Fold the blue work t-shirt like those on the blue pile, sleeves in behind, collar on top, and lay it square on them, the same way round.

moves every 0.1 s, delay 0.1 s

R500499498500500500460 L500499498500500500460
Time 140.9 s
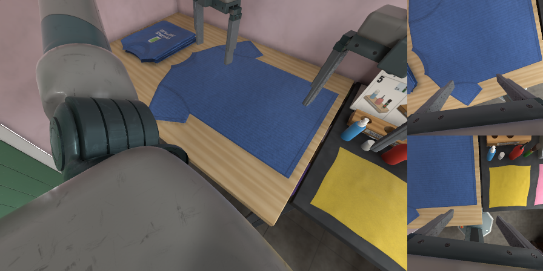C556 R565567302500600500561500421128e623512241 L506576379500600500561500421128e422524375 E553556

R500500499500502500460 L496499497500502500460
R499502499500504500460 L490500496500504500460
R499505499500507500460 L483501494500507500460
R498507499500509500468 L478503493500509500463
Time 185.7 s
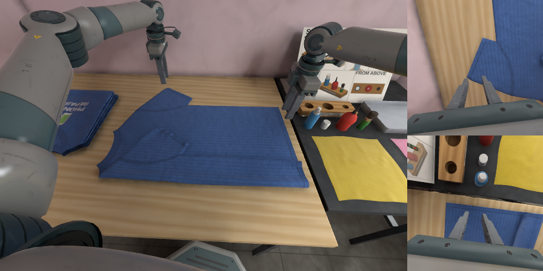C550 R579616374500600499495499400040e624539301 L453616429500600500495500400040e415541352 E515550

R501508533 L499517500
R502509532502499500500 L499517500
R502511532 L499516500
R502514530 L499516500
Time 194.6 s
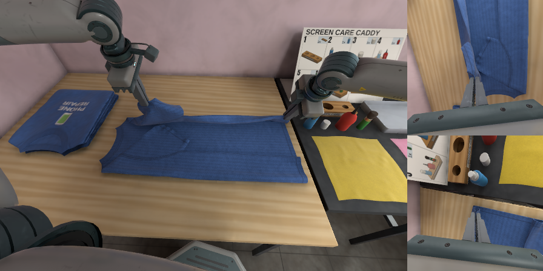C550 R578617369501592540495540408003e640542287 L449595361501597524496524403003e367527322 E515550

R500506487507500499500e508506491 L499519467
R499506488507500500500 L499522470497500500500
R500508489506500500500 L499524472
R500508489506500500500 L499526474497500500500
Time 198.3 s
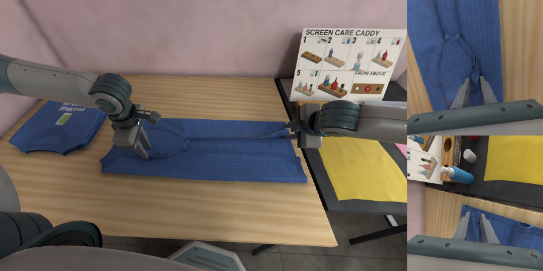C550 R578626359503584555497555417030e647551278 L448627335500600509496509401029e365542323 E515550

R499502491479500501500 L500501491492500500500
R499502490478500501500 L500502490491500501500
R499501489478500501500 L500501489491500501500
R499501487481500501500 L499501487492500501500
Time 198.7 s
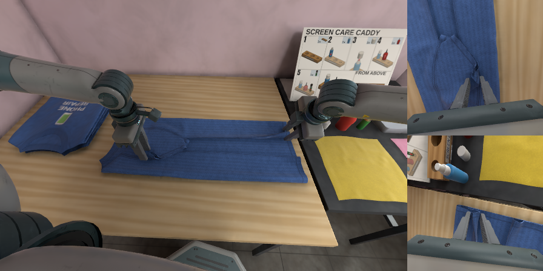C550 R578627356502594535496535406030e644545282 L448627333500600500495500400029e365541323 E515550

R499501486485500501500 L499500485492500500500
R499502483487500501500 L499500481492500500500
R499502482489500500500 L499499478491500500500
R499503480489500500500 L499499477491500501500
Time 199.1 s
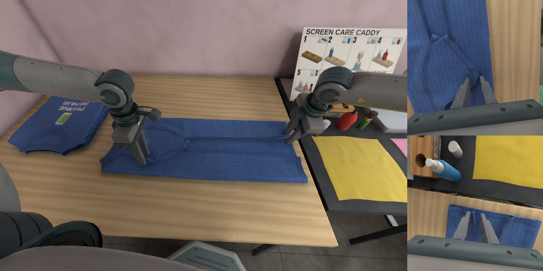C550 R578628352501598518496518402030e641543286 L447627328500600491495491400029e366541323 E515550

R499503479490500500500e496496504 L499499478492500501500
R499502479490500501500e496497504 L500499479492500501500
R499501480490500501500e497497503 L500499482492500500500
R500498483492500500500e499501502 L500497486493500500500
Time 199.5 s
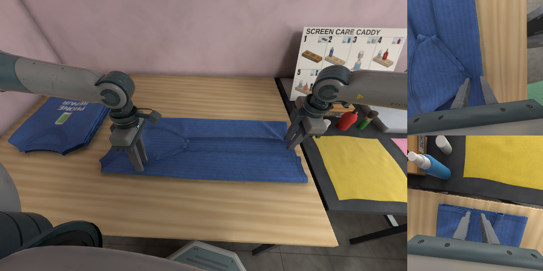C550 R577629345501600506496506400030e640542287 L447627321499598482496482402029e366542323 E515550

R500496486495500500500e500498500 L500495489495500500500
R500490488e501495498 L500490492496500500500
R500485489e502492496 L500486493
R500480490 L500482495498500500500
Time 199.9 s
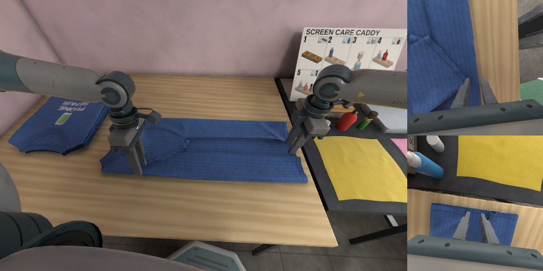C550 R577628341500600500496500400029e640541287 L447626318499597476496476403029e366542323 E515550

R500479492 L500481496498500500500
R500484494 L500485497
hold
hold
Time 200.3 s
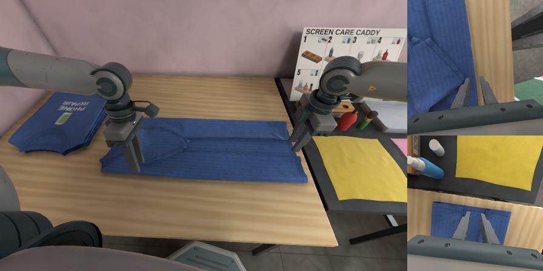C550 R577622339500600501496501400029e641538285 L447620317499597474496474403029e365540322 E515550

hold
hold
R500499497500497500520 L505496505501498501520
R500498496500495500500 L510494511502496501500
R500497494500491500500 L515491517502495501500e517489514
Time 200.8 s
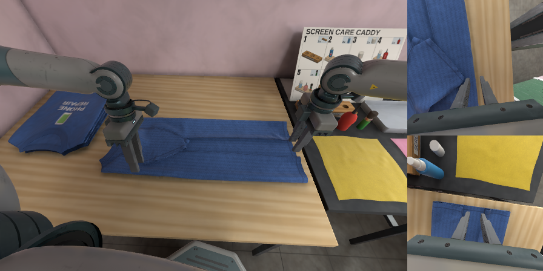C550 R577621339500600500496500400047e641538285 L447620317499597474496474403029e365539323 E515550

R500497493500489500500 L519489520503494501500
R499497492500487500500 L522487523503493501500
R499497491500486500500 L524486525504491502500
R499496491500485500500 L526486528504490502500
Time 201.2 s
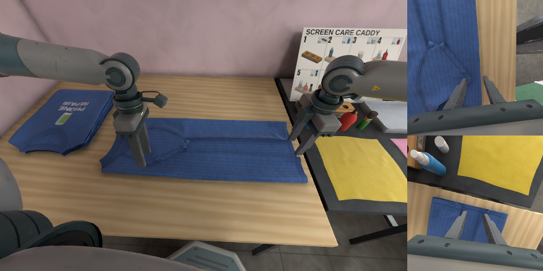C550 R577621337500600500507500400050e641538284 L453617323499597477502477403049e371536327 E515550

R499496491500484500500 L528486529504490502500
R498496490500482500500 L531486529504490502500
R498497489499481500500 L533487529505489502500e533483520
R498497489499480500500 L536490528505488502500
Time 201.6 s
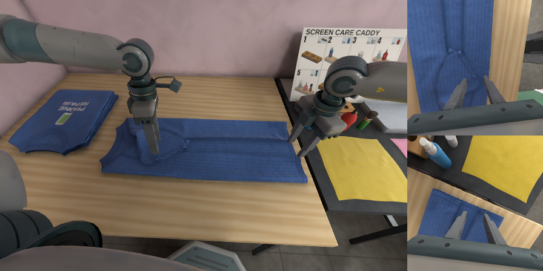C550 R576620334500600500525500403050e642538283 L461613333499598480514481403049e379532333 E515550

R499497489499479501500 L538493527505487502500
R499498488500479501500 L541496525505485501500
R499498488500478500500 L543498524504483501500
R499498488500478500500 L545499523504482501500
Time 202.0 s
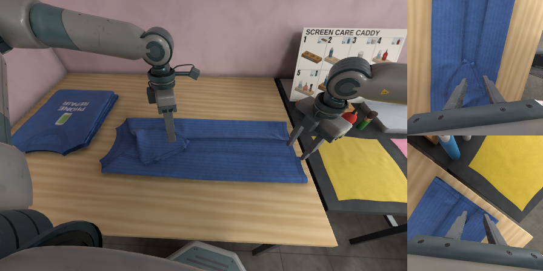C550 R576619331500600500546500411050e643538281 L473611342499599485528486405049e391527340 E515550

R498498489500478500500e501498498 L547499523503481501500
R498499489500478500500 L549499522503480501500
R498499489500477500500 L551499522503480501500e549492515
R498500489500477500500 L552500521503479501500
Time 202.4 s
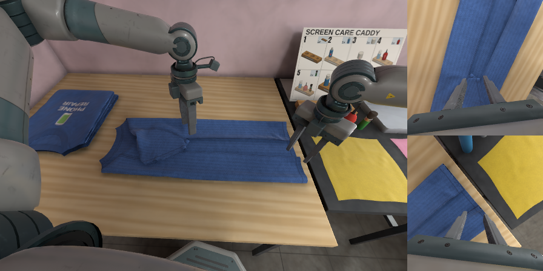C550 R575619328500600500567500425050e644538280 L488611350500599488547490412049e405525346 E515550

R498500489500478500500 L553500521504479501500
R498500489500478500500 L554500520504479501500
R498501489500479500500 L554500518504480500500
R498501490500479500500 L554500517503480500500e554498506
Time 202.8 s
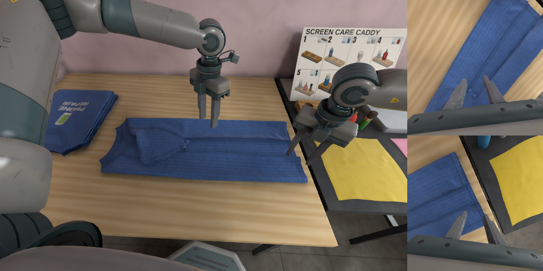C550 R574619324500600500583500444050e645538279 L505611357500600492566494425049e422523350 E515550

R498501491500480500500 L554500515503480500500
R498501491500481500500 L554500514503480501500
R498501492500482500500 L554501512503480501500
R498502492500483500500e501500499 L553501510504480501500
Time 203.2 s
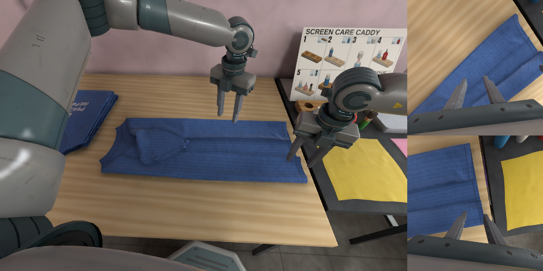C550 R574620321500600500594500465050e645539278 L522611362501600495581496442049e440522352 E515550

R498502493500484500500 L551501508504480501500
R498502493500485500500 L549500506504481500500
R498501494500487500500 L548501504503483500500e552505492
R498501495500488500500 L546503502502485500500e550508491
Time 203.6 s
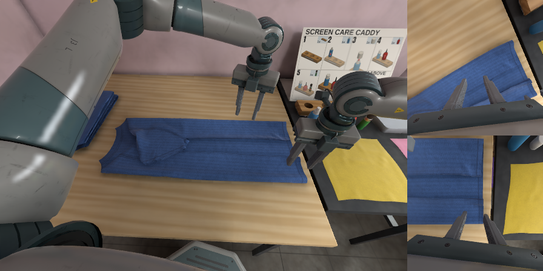C550 R574621319500600500598500483050e646539277 L539612366500600498592500461049e458523351 E515550

R498501496500490500500 L545506501501486500500e549512490
L543509501501488500500e546515489
R499500498 L541511501501489499500e544517489
L538512500501490499500e542519489
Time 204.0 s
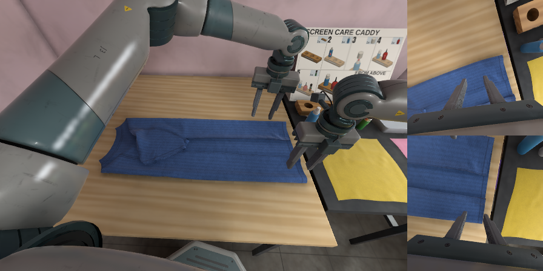C550 R573621318500600500600500494049e646539277 L554613366499600500597501477049e473526348 E515550

L536514499500490499500e540520488
L533514499500491499500
L530513499501492499500
L527512499501493500500
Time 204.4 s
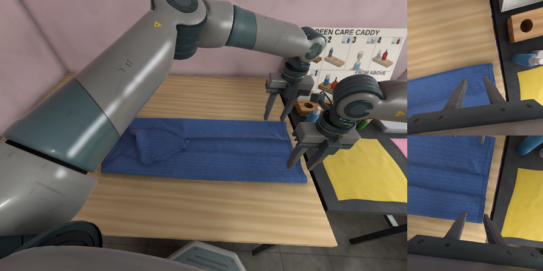C550 R573622318500600500600500495049e646539277 L566618367499600499599501488049e486531344 E515550

L523509499501494500500
L515506498
hold
L501500499500499499500
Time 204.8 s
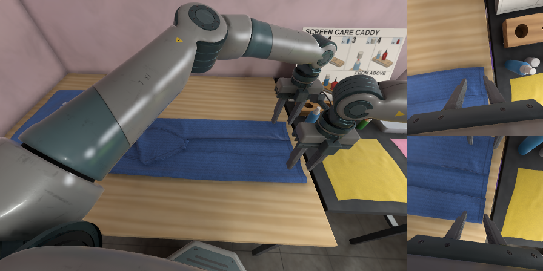C550 R573622318500600500600500495049e646539277 L574622367499600500600501495049e495536340 E515550

hold
hold
hold
hold
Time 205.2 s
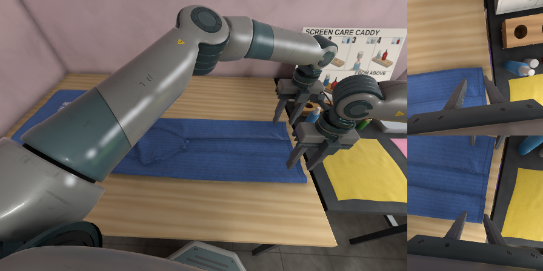C550 R573622318500600500600500495049e646539277 L575622367500600500600500496049e495537340 E515550

hold
R497499499
L498498499
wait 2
L498499499
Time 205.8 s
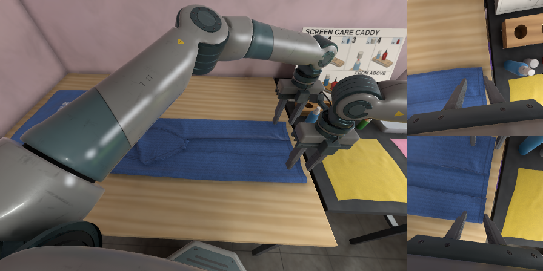C550 R573622318500600500600500495049e646539277 L575622367500600500600500496049e495537340 E515550

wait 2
R499501500 L498501500
R499503499 L498503500
R499506499500499500500 L498506500
R499509498 L497509500
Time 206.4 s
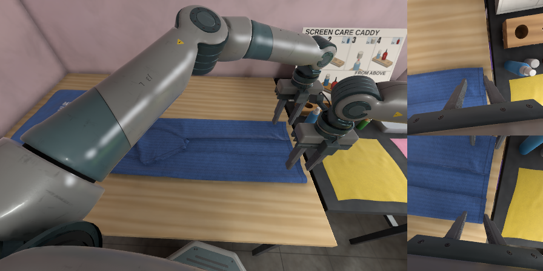C550 R573622318500600500600500495049e646540278 L574623367500600500600500496049e495537340 E515550

R499510498 L497510500
R498511498 L497511500501500500500
R498511498 L497511500
R499511498 L497510500
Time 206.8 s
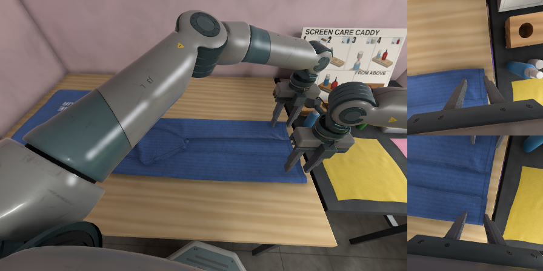C550 R573626317500600500600500496049e646542278 L574626367500600500600500496049e495539341 E515550

R499509499 L497509500
R499507499 L497507500
R499504499
R499502499
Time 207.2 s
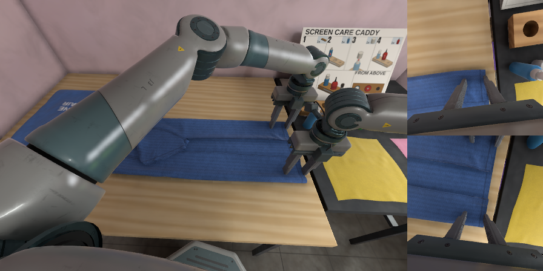C550 R573629317500600500600500496050e646544278 L573629367500600500600500496049e494541341 E515550

hold
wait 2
L499500499
R499501500 L499502499
R499502499 L499503499
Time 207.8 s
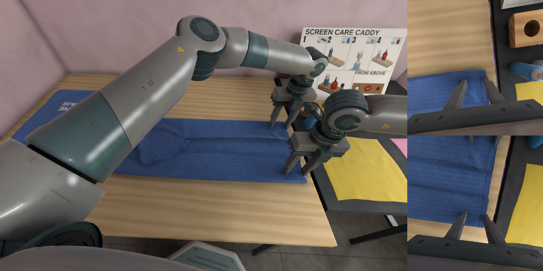C550 R573630317500600500600500496050e646544278 L573630367500600500600500496049e494541341 E515550

R499503499 L499504499
R499504499 L498504499
R499504499 L498504499
R499504499
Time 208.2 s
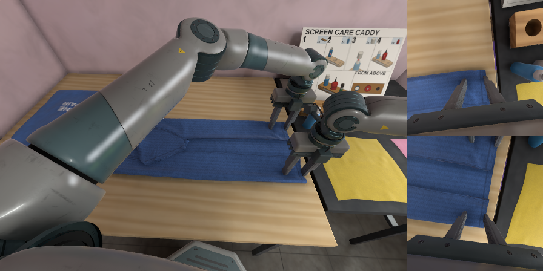C550 R573631317500600500600500496050e646545278 L573631367500600500600500496049e494542341 E515550

hold
hold
hold
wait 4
R499502499500500500490 L498503499500500500490
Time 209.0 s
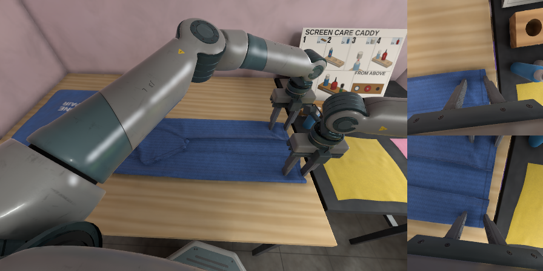C550 R573631318500600500600500496050e646545279 L573631368500600501600500496050e494543342 E515550

R499502499500500500490 L498503499500500500490
R499502499500500500490 L498502499500500500490
R499502499499500500490 L499502499500500501490
R499502499499500500490 L499502499500500501490
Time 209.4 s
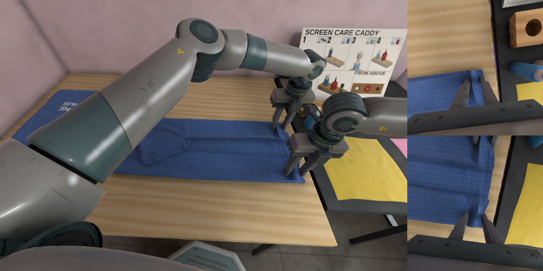C550 R573631318500600500600500496030e646545279 L573631368501600501600499496030e494542342 E515550

R499502499500500500490 L499503500500500501490
R499502499500500501490 L498503500500501500490
R499502499500500501490 L498502500500501500490
R499502499500500500490 L498502499500500500493
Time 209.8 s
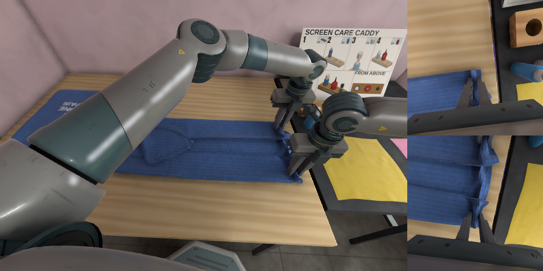C550 R573631318500600500600500496020e646545279 L573631368500600501600500496012e495543342 E515550

R498502499500500500490 L499502499500500500494
R498502499500500500494
R499503499500500500495 L499503499
R499502499
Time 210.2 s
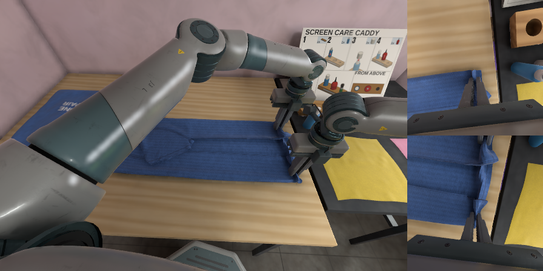C550 R573631318500600500600500496008e646546279 L573631368500600501600500496008e494543342 E515550

L499502499
hold
R499503500
L499503499
hold
R499502499
L499502499
hold
L499503499
hold
L499502499
R499503499
hold
L499503499
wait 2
R498498500 L498498499
R496493500 L496493499
R494487500 L495487499
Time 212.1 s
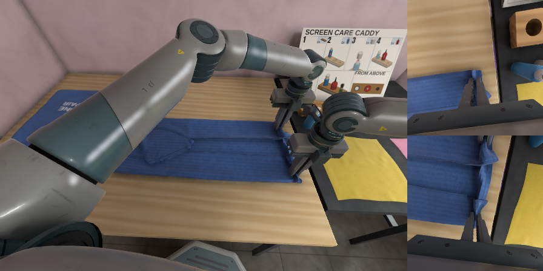C550 R573631318500600500600500496008e646546279 L573631368500600501600500495008e494543342 E515550

R493482499 L493481499499500500500
R492477499 L492477499
R491476499 L490475499
R489474500499500500500 L489473500
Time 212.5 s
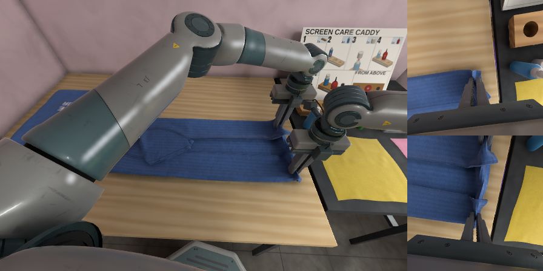C550 R571626317500600500600500496007e645543279 L572627367500600500600500495008e492539342 E515550

R488473501 L489472500
R487471500 L487471500e489482502
R486470500 L485469500e487480502
R484468500 L484468499499500499500e484479503
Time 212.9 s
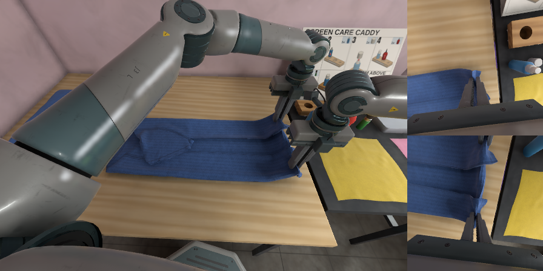C550 R568618317500600499600500496007e643538281 L568618368500600500600500495008e488534344 E515550

R482467500500500499500 L482466500
R480466500500500498500e484475513 L480466500499500498500
R478465500e481474514 L478465500
R476464501500501498500e479473515 L476464500500500498500
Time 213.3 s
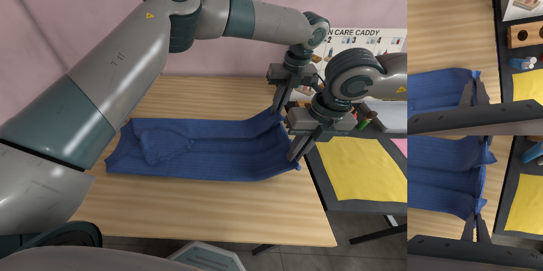C550 R563608318501600500600499496007e639531284 L563608368501600499600499495008e481526345 E515550

R474464501500500498500e477474516 L474463500
R472465500500500498500e474474517 L472464500500500498500
R471466500500500498500 L471465501
R470466501500500498500 L470467501500500498500
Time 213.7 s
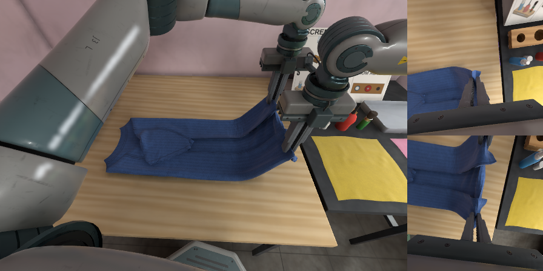C550 R555597318503600500600497496007e632522289 L556597368503600500600497495008e472518346 E515550

R469468501499500498500 L469468501500500498500
R468469501499500498500 L468469501499500498500
R466470501500500498500 L466470500499500498500
R465471501500500498500 L465471500499500498500e464485499
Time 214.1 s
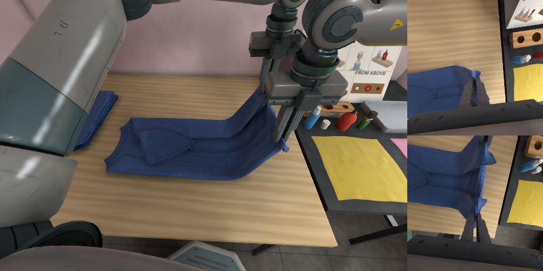C550 R546586319505600499600495496007e623514294 L546586369506600500600494495008e460512346 E515550

R463472500500500498500 L463472500500500498500
R462474500500500498500e461477514 L463474501500500498500
R462476500500500498500 L462476501500500498500
R462480501500500498500 L462479501
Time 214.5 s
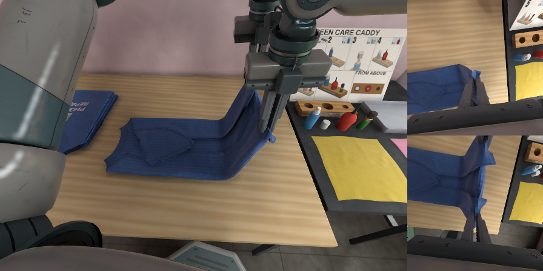C550 R535577319508600499600492496007e611507299 L535578369508600499600492495008e448507346 E515550

R462483501500500498500 L462482501500500498500
R463486501500500498500 L463485500500500498500
R464488501500500497500 L464488500499500498500
R465489500e460488510 L465489500499500498500e464499495
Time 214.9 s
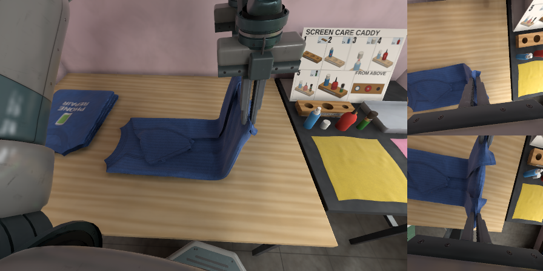C550 R523571320510599499599490496007e599501303 L523572370510599499599490495008e435505345 E515550

R465490500500500497500 L466490501499500498500
R466491500 L467491500500500498500
R468493500501500498500 L468492500500500498500
R469494500501500498500 L469494500500500498500
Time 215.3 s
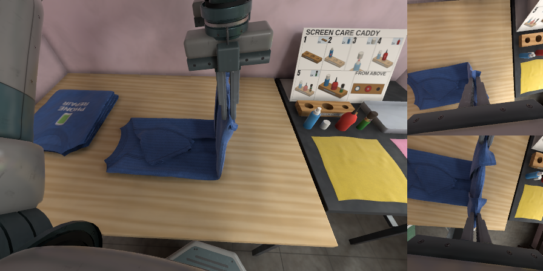C550 R512568320513599498599487496007e586497306 L512569370513599499599487496008e423505343 E515550

R471495500 L471495501500499498500
R473496500500500498500 L473496500500500498500
R476497500 L476496500
R479498500 L479497499500500499500
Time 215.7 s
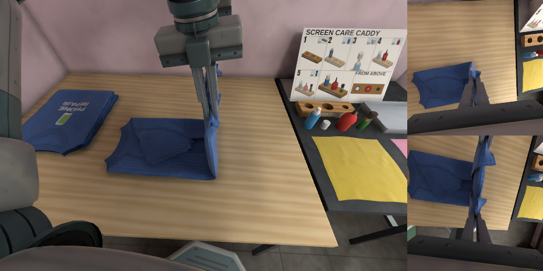C550 R502567321515599499599485496007e575496308 L503567371516599499599484496008e413507341 E515550

R482498499500500499500e478498501 L482498499500500499500
R488499499 L488498499e488502496
hold
hold
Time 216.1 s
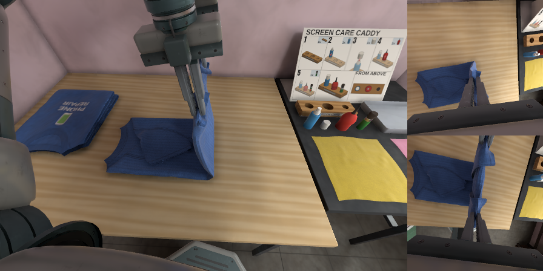C550 R495566321517599498598483496007e568495308 L496567371517599499598483496008e407508339 E515550

hold
hold
hold
hold
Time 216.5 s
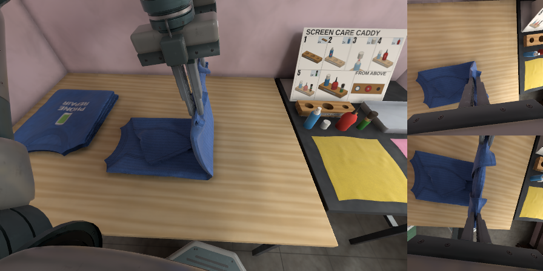C550 R495566321517599499598483496007e567495308 L496566371517599499598483496008e406507339 E515550

R501499498 L501499498
R502499498
hold
hold
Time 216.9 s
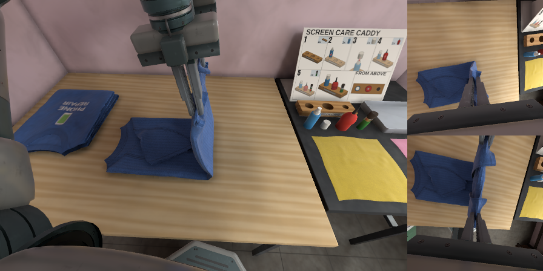C550 R495566321517599499598483496007e567495308 L496566371517599499598483496008e406507339 E515550

L501499499
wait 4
R502499499 L502499498
R504499498500501500500 L505499498 B500501502
R507499498 L508499498500501500500 B500502504
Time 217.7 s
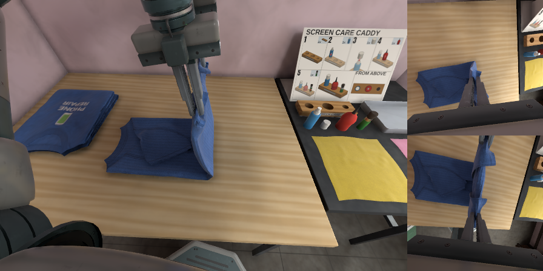C550 R495566321517599499598483496007e567495308 L496567371517599499598483496008e406507339 E515550

R509499498500502499500 L512499498 B499503507
R512499498500502499500 L516499498500502499500 B499504509
R516499498500503500500 L521498497500503499500 B499505511
R520499497500504500500 L525498497500503499500 B499506513
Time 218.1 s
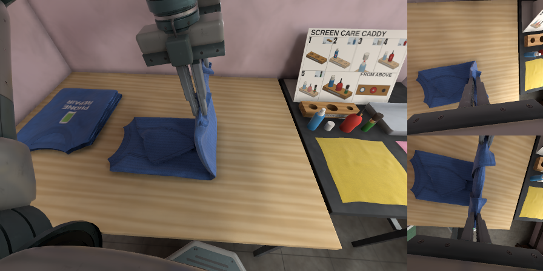C550 R497566321517598498598483495007e569494308 L499567370517599498598483495008e409507340 E515550

R523499497500504500500 L530499497500504500500 B499507515
R526499496500504500500 L534499496501504500500e532496507 B499508516
R528499496500505500500 L536499495501505500500 B499509518
R531499495500505500500 L539499494501505500500 B499509519
